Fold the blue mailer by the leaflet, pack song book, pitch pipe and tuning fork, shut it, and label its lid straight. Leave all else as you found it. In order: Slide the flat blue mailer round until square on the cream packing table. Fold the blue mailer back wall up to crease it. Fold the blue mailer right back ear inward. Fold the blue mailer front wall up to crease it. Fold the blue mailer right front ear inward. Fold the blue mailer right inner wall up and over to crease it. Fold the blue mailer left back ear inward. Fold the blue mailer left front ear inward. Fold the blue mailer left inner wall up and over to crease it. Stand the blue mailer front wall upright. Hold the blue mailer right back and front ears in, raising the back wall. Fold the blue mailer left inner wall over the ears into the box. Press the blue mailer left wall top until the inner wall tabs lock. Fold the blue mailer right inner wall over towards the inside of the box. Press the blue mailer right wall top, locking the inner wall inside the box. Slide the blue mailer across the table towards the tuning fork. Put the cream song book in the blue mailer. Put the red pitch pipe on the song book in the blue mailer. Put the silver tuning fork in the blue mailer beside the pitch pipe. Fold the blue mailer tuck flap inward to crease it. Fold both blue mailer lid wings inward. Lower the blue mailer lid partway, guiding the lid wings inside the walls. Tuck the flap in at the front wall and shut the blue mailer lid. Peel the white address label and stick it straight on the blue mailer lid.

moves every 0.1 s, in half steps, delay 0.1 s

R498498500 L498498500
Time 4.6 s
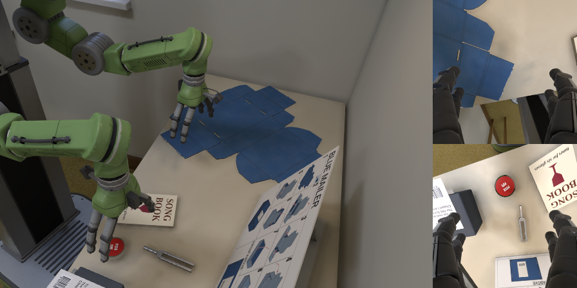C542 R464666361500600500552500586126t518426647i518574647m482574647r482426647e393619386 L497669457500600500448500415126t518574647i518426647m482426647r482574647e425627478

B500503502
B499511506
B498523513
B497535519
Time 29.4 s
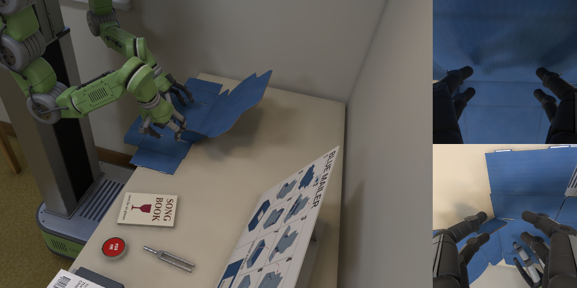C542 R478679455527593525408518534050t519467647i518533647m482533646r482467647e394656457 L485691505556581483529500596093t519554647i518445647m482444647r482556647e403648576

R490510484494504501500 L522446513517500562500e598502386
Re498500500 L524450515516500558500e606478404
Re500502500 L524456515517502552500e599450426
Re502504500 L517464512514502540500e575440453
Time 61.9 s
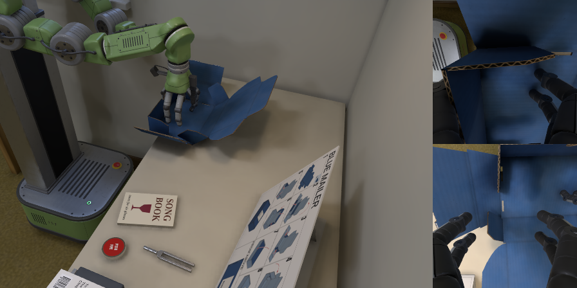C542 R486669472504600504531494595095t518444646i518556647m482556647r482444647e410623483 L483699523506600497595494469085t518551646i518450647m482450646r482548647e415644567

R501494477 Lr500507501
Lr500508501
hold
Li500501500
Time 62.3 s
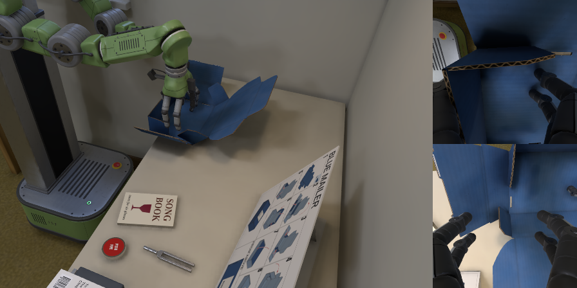C542 R486668467506600505531493595095t518444646i518556647m482556647r482444647e410623479 L483699523506600497595493469084t518550647i518450647m482451646r482548647e415645567

Lr500509501
hold
R502502501 Lm500500501r500510501
Lr500510500
Lr500511500
hold
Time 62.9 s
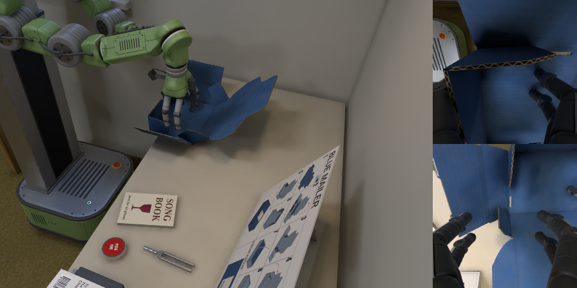C542 R487668467506600505531493595095t518444646i518556647m482556647r482444647e410623480 L483699523506600497595493469084t518551647i518451647m482450647r482548647e415645567

Li500500499
Lr500510499
Rt500506500i500496500m500495500r500505500 Lm500500499
R500504498t500512500i500490500m500490500r500511500
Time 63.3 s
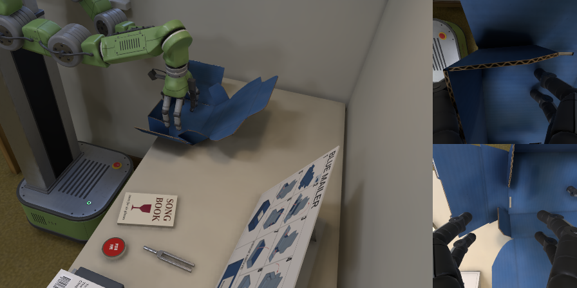C542 R487668467506600505531493595095t518444646i518556647m482556647r482444647e410623480 L483699523506600497595493469084t518551647i518451646m482450647r482550647e415645567

R500508498t500512500i500489500m500488500r500512500 Lr500508500
R500508498i500489500m500488500r500512500 Lr500501500
R500508500i500489500m500488500r500512500 Lm500501500r500494501
R500508500t500503500i500488500m500488500r500512500 Lt500499500i500503501m500502500r500498501
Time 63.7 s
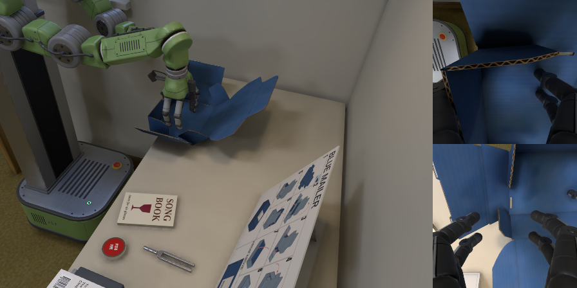C542 R487669466506600505531493595072t518457647i518545647m482544647r482456647e410623479 L483699523506600498595493469084t518550646i518450646m482450646r482558646e415645567

R500508500t500505500i500489500m500489500r500510500 Lt500495500i500508500m500508500r500493501
R502506500t500509500i500495500m500495500r500505500 Lt500493500i500511500m500510500r500490501
R502512500t500503500i500496499m500496499r500504499 Li500509500r500490501
R500526500t500514497i500478494m500479494r500521494
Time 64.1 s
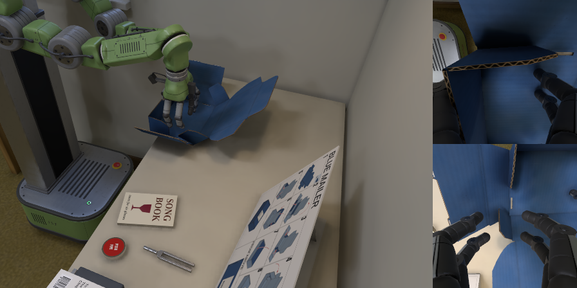C542 R487671466506600505531493595054t518463647i518532647m482532647r482468647e410624479 L483699523506600498595493469079t518549646i518454646m482454646r482557646e415645567

R498538500t500503500i500498500m500499500r500501500 Li500507500m500507500r500490501
R498540500t500502501i500499501m500500501r500500501 Lt500496500i500505500m500504500r500492501
R501534506t500499501i500509502m500509502r500491502 Lt500498500i500503500m500502500r500494501
R506526517r500495501 Li500501501m500500501r500496501
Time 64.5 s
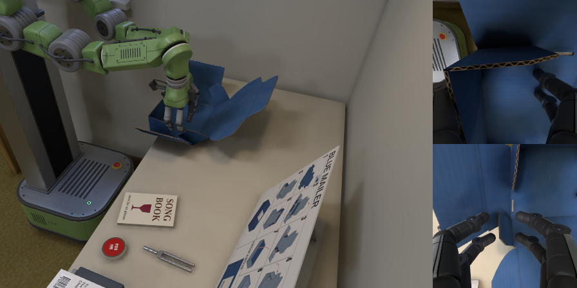C542 R487677466506600505531493595040t518469646i518525646m482525646r482475646e409627480 L483699523506600498595493469077t518548646i518455646m482455646r482556646e415645567

R508516525 Lt500499501r500497501
R508510531 Lt500500501i500500501m500499501
R506504525 Lm500499500r500498501
R504502516
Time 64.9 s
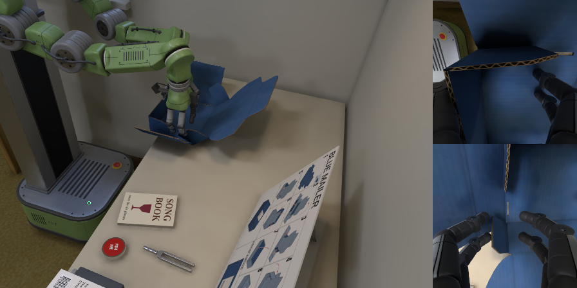C542 R488681471506600505531493595043t518470646i518529646m482530646r482470647e410628481 L483699523506600498595493469078t518548647i518454647m482453647r482556646e415645567

Lt500501500i500500499r500499500
R500500500
hold
Li500499500m500499500
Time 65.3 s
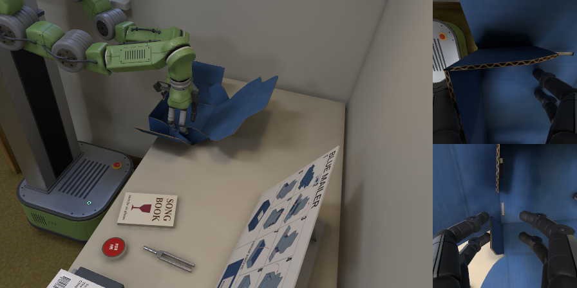C542 R489682473506600505531493595043t518470646i518530646m482530646r482470647e410628482 L483699523506600498595493469079t518548646i518454646m482452647r482556646e415645567

Rt500495500i500505500m500493500r500507500
Rm500487500r500514499
Rm500481494r500514499
Rm500481493r500514498
